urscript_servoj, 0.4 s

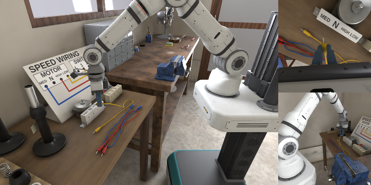R joints -10 43 87 0 49 -2, 660 109 107, 1 0 -100, 21 -98 0, 10. Torso joints 505. Camera 479 738 514, 0 -87 -49, -100 0 0
servoj([-0.1794, 0.7531, 1.5217, 0.0024, 0.8557, -0.0316])
rq_move(231)
set_torso([0.505])

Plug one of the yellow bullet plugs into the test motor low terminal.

servoj([-0.0958, 0.7283, 1.6806, 0.0003, 0.7214, 0.3690])
rq_move(255)
